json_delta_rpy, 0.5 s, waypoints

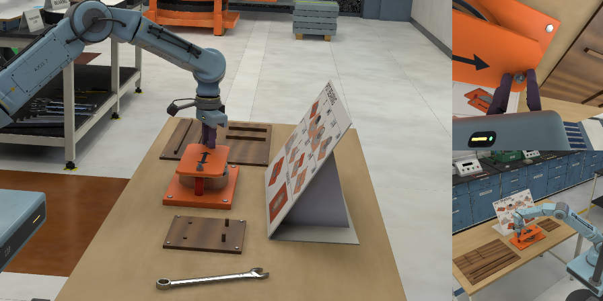R 558 377 82, 1 0 -100, -54 84 0, 27. Base. Camera 771 -1450 641, -8 95 -30, 99 10 4

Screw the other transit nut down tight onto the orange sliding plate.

{"arm": {"position": {"x": -4.8, "y": -12.4, "z": -0.2}, "rotation": {"roll": -0.5, "pitch": 0.3, "yaw": 64.0}}}
